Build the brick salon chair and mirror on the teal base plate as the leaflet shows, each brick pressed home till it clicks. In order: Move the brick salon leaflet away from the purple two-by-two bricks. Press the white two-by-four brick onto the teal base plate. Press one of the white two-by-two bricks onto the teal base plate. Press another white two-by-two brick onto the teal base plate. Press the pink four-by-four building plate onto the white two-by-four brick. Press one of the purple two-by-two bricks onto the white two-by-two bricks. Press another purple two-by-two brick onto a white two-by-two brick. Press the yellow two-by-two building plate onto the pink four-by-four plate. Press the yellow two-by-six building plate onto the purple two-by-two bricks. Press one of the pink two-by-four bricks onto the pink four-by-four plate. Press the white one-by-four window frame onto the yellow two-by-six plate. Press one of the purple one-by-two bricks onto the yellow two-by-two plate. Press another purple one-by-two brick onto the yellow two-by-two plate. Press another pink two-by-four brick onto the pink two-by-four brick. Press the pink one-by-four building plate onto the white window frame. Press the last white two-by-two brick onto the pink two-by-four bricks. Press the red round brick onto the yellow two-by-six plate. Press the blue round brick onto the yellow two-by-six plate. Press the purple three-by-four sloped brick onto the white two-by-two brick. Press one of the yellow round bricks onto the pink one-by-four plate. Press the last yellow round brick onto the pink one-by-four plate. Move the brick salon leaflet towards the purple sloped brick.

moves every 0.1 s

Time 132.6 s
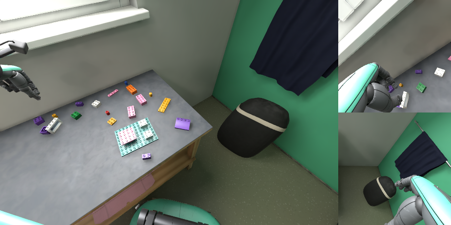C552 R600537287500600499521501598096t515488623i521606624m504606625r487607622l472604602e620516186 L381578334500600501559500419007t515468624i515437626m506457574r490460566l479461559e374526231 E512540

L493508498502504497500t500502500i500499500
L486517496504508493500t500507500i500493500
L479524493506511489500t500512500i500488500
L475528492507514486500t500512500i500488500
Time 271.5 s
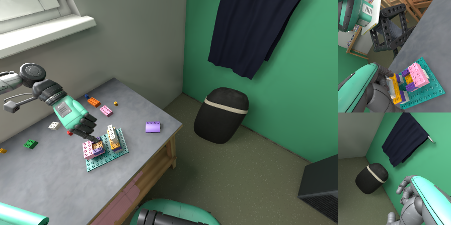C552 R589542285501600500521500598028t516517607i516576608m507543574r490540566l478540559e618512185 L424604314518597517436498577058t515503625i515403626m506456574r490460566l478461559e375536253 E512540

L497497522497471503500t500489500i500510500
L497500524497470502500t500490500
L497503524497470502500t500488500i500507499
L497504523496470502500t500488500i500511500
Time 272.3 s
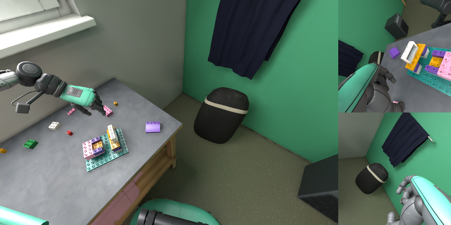C552 R589542285501600500521500598028t516517607i516576608m507543574r490540566l478540559e618512184 L421606334499599511400499498029t515483625i515423626m506456574r490460566l478461559e375536255 E512540

L496504524497470500500t501489498i501514498m500500498r500500498l501500499
L496505523497470499500t500498500i500502500m499500500r499500500l500500501
L496506523497470498500t500501500i500497500m500500501r500500501
L496507523497470498500i499494501
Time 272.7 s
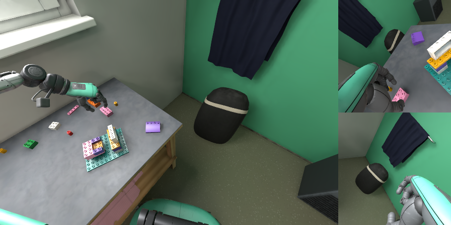C552 R589542285501600500521500598028t516517607i516576608m507543574r490540566l478540559e618512184 L419609345498600504411500454025t515481624i516426625m506456574r490460566l478461560e376537257 E512540

L496508522497471498500
L496510520497473498500
L498513516498479498500
L498515511500487499500
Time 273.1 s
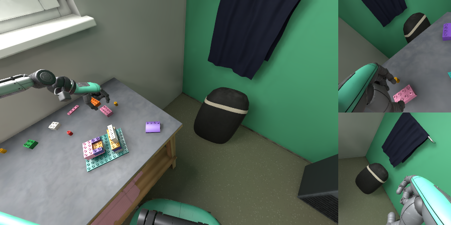C552 R589542285501600500521500598028t516517607i516576608m507543574r490540566l478540559e618512184 L418614352501600500433500426027t515482624i515424626m506456575r490460566l478461560e377538260 E512540

L499510505500494500500
L500503501500498500500
hold
hold
L498511500
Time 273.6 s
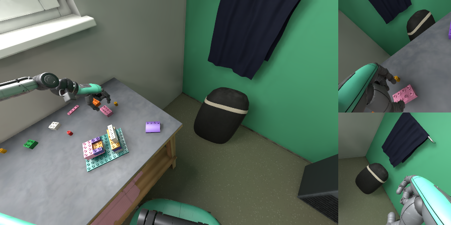C552 R589542285501600500521500598028t516517607i516576608m507543574r490540566l478540559e618512185 L418615353501600500436500424027t515482624i515424626m506456575r490460566l478461560e377539261 E512540

L497521501500500501500
L499523501
L500519500
L500511500
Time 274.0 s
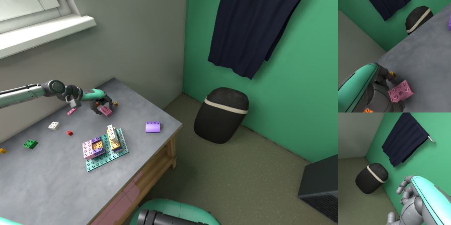C552 R589542285501600500521500598028t516517607i516576608m507543574r490540566l478540559e618512184 L417624353500600499436500424027t515482624i515424626m506456575r490460566l478461560e379541264 E512540

hold
hold
Lt500496500i500504500
Lt500491500i500509500
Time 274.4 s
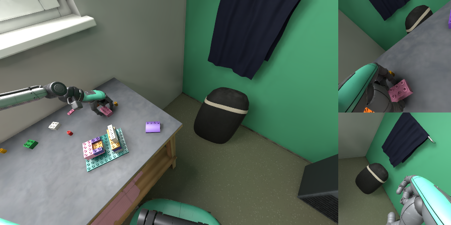C552 R589542285501600500521500598028t516517607i516576608m507543574r490540566l478540559e618512184 L417625354500600500436500424024t515480624i515426626m506456575r490460566l478461560e379541264 E512540

Lt500488500i500513500
Lt500495499i500506499m500500499r500500499l501500499
Lt500491498i501510497m500500497r500500497l501500498
Lt501485496i502515495l501500497
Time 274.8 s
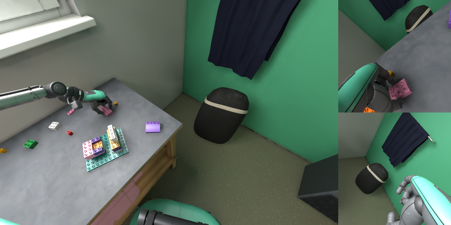C552 R589542285501600500521500598028t516517607i516576608m507543574r490540566l478540559e618512184 L417625354500600500436500424016t515475624i515432625m507456573r490460565l479461559e379541264 E512540

Lt501484496m500500497r500500497
Lt502483496i503515496m500500497r500500497l500500497
Lm500500497r500500497
Li502515496m500500497r500500497l500500498
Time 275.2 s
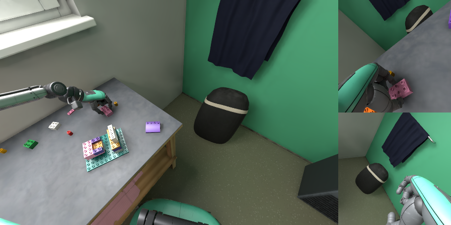C552 R589542285501600500521500598028t516517607i516576608m507543574r490540566l478540559e618512184 L417625354500600500436500424015t515474624i516433625m507456569r491460561l479460555e379541264 E512540

Lm500500497r500500497l500499498
L500498499
L500487497m500500497r499499498l500499498
L500474493501502500500
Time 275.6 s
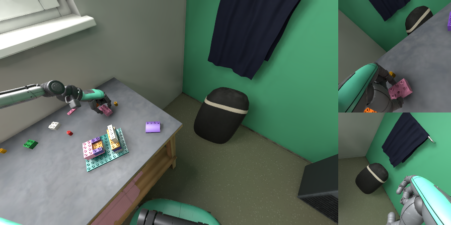C552 R589542285501600500521500598028t516517607i516576608m507543574r490540566l478540559e618512184 L417623353500600500436500424015t515474624i515433625m507456566r490460558l479459553e378540263 E512540

L501467479501505500500m500500497r500499498l500499498
L502469462500509500500
L502476449499511500500
L503484443499511499500m500499499r499498499
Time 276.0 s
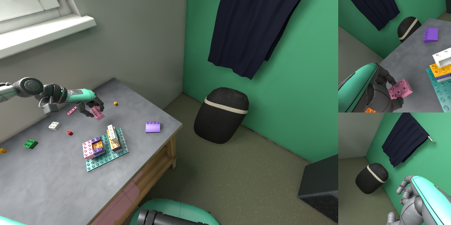C552 R589542285501600500521500598028t516517607i516576608m507543574r490540566l478540559e618512185 L418610335499600501426500433015t515474624i515433625m507456563r490459557l478458551e374534249 E512540

L503489440499511499500e496486451
L503491440499512499500
L504492441499512499500
L504496444499511499500
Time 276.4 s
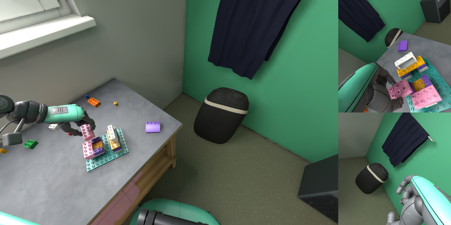C552 R589542285501600500521500598028t516517607i516576608m507543574r490540566l478540559e618512185 L419606310500600501416500446015t515474624i515433625m507455563r490457556l478458551e374528228 E512540

L503504457499508500500
L501512473499505500500
L500510487499503499500
L500504496
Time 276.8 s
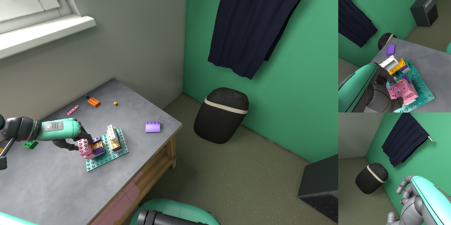C552 R589542285501600500521500598028t516517607i516576608m507543574r490540566l478540559e618512184 L420609300500600501412501452015t515474624i515433625m507455563r490457556l478458551e376525219 E512540

hold
hold
L500501500499501501500
L499503500
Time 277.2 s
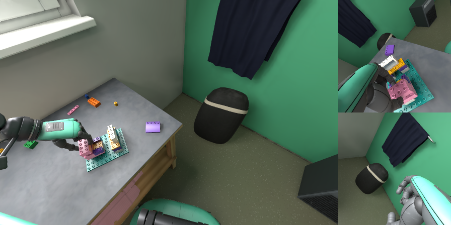C552 R589542285501600500521500598028t516517607i516576608m507543574r490540566l478540559e618512185 L420610300500600500412500453015t515474624i515433625m507455563r490457556l478458551e376525220 E512540

L498504501499502501500
L498504500
L499504500500501501500
L500504500t500484496
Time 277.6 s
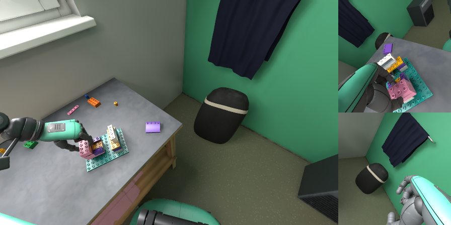C552 R589542285501600500521500598028t516517607i516576608m507543574r490540566l478540559e618512185 L419612300499600499411498455015t515474624i515433625m507455563r490457556l478458551e375525221 E512540

hold
hold
hold
L500502500t502474491i504525491m500500501
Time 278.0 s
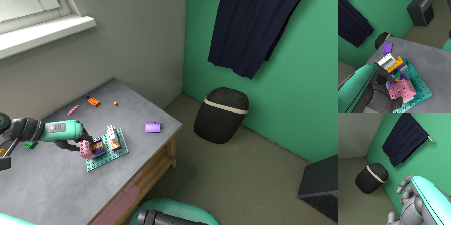C552 R589542285501600500521500598028t516517607i516576608m507543574r490540566l478540559e618512185 L419612300499600499411498455015t515474624i515433625m507455563r490457556l478458551e375525221 E512540

L500503500500499500500t504463484i507535484
L500505500t504462483i507536483
L500508500t504462483i507537483
L500510500m500500499
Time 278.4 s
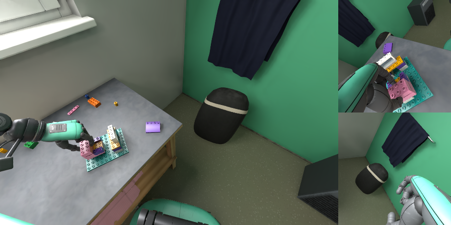C552 R589542285500600500521500598028t516517607i516576608m507543574r490540566l478540559e618512185 L419613301498600500411498454014t515473624i515433625m507455563r490457556l478458551e375526222 E512540

L500512500t505462484
L500514500
L500514500t504464485i506535484
L500513499
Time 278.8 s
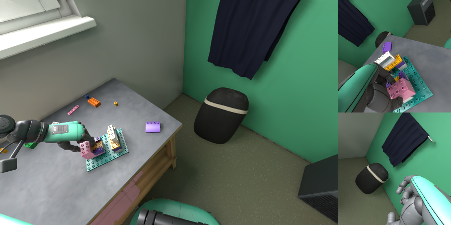C552 R589543285500600500521500598028t516517607i516576608m507543574r490540566l478540559e618512185 L419615301498600500411499454014t515473624i515434625m507455563r490457556l478458551e375526223 E512540

Lt504465486i506533486
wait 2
L500504500
L500503500t504466487i506532487
L500502500
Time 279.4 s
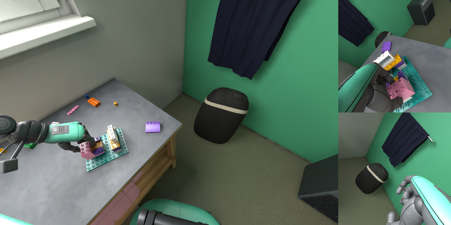C552 R589542285500600500521500598028t516517607i516576608m507543574r490540566l478540559e618512185 L419615300499600499411498454014t515474624i515434625m507455563r490457556l478458551e375526223 E512540

L500501500t502474491i504524491
L500501500t501491498i502509498
Lt500501500i500499500
Lt500501500i500499500
Lt500501500i500498500
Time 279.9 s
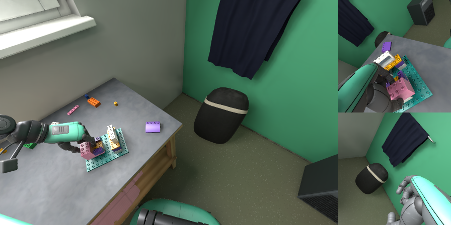C552 R589542285501600500521500598028t516517607i516576608m507543574r490540566l478540559e618512185 L419615300499600499411498454018t515476624i515432625m507455563r490457556l478458551e375526223 E512540

Lt500501500i500498500
Lt500506500i500495500m500500502r500501501l500501501
Li500495500m500501506r501503503l500502504
Lt500503500i500497500m500502507r500502506l500501503
Lm500501507r500501504l501502503
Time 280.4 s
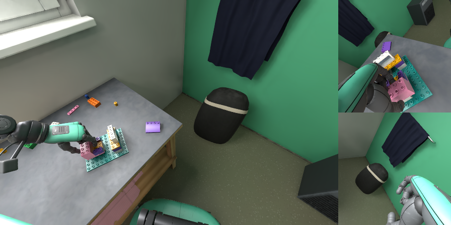C552 R589542285501600500521500598028t516517607i516576608m507543574r490540566l478540559e618512184 L419616300498600499411498454025t515481624i515427625m507456566r490460558l478460554e375526223 E512540

Lt500499500m499500506r500500503l501501504
Lt500499500r500500502l501501504
L500499500r500500502l500499503
Lr500500502l500500502
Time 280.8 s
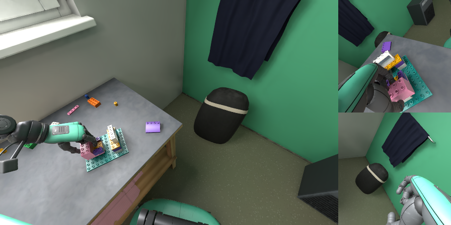C552 R589542285501600500521500598028t516517607i516576608m507543574r490540566l478540559e618512185 L419616300499600499411498454024t515480624i515426625m506457573r490460563l479461558e375526223 E512540

L500498499r500500502
L500492499m500500501r500500502
L500486500r500500502
L500483501
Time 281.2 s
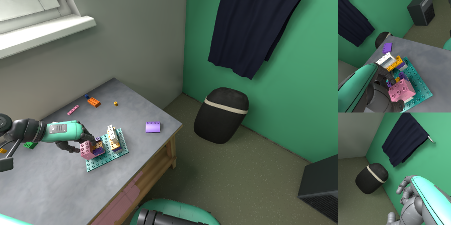C552 R589542285501600500521500598028t516517607i516576608m507543574r490540566l478540559e618512184 L419612300499600499411498454024t515480624i515426625m506457574r490460565l478461560e375525221 E512540

L500484500
L500490500
L500496500
hold
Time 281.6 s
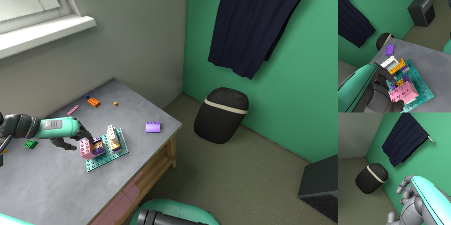C552 R589542285501600500521500598028t516517607i516576608m507543574r490540566l478540559e618512185 L419608300498600499411498454024t515480624i515426625m506457574r490460566l478461560e376524220 E512540

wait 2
Lt500503501i500496501
Lt500513502i500485502
Lt500524500i500477500
Lt500527498i500477498
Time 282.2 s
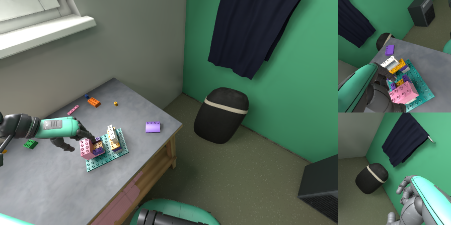C552 R589542285501600500521500598028t516517607i516576608m507543574r490540566l478540559e618512185 L419608300499600499411498454044t515493626i515411627m506457574r490460566l478461560e376524220 E512540

Lt500520497i500483497
hold
hold
hold
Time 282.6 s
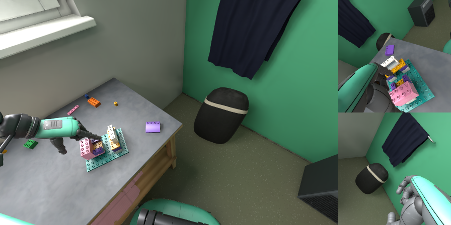C552 R589542285501600500521500598028t516517607i516576608m507543574r490540566l478540559e618512184 L419608300499600499411498454071t515512623i515396624m506457574r490460566l478461560e376524220 E512540

hold
L497491503500497500500t500491501i500504501
L493483508500492500500t500486501i500510501
L487486515500484500500t500485500i500512501e502499495
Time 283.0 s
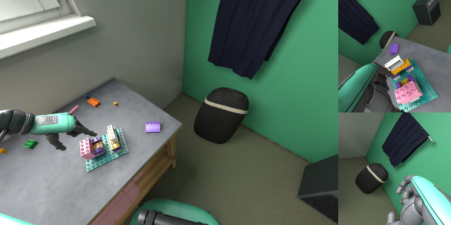C552 R589542285501600500521500598028t516517607i516576608m507543574r490540566l478540559e618512185 L417603303499600499416498446056t515501624i515405626m506457574r490460566l478461560e376524218 E512540

L482494520500477500500t500488494i500508499
L479500524500473500500t500488488i500509491
L478503525500472500500t501489484i500510485
L479505525501472500500t501491488i501510484
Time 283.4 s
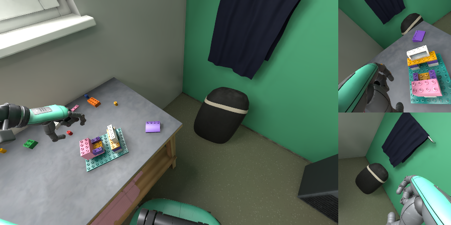C552 R589542285501600500521500598028t516517607i516576608m507543574r490540566l478540559e618512184 L408603313500600498443498418033t516486611i515419614m506457574r490460566l478461560e376521220 E512540

L479506525501472500500t501489493i501509490
L479506525500472501500t501490498i502510496e498493518
L478506525500472501500t500495499i501510499
L478506525501472501500t500499500i501505500
